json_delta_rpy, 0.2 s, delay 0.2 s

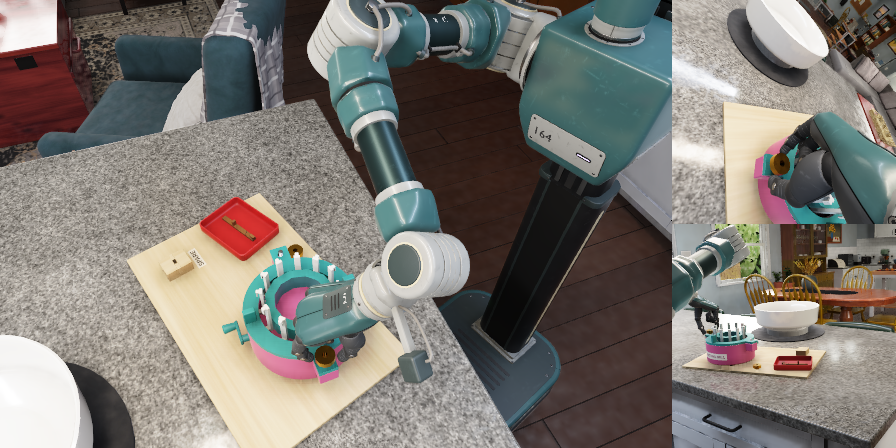R 607 30 108, -2 -6 -100, 80 -60 2, 18, tips 15 25 124, 15 71 126, 7 45 63, -10 42 56, -22 42 51. Base. Camera 785 281 721, -41 -52 -75, -78 62 -1

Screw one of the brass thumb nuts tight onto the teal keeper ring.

{"arm": {"position": {"x": 0.5, "y": -0.6, "z": -0.5}, "rotation": {"roll": 0.7, "pitch": 1.4, "yaw": 21.7}, "grip": 0.20, "middle": {"middle_x": -0.5, "middle_y": -0.7, "middle_z": 3.3}, "ring": {"ring_x": 0.0, "ring_y": -0.4, "ring_z": 1.8}, "little": {"little_x": 0.0, "little_y": -1.1, "little_z": 0.8}}}
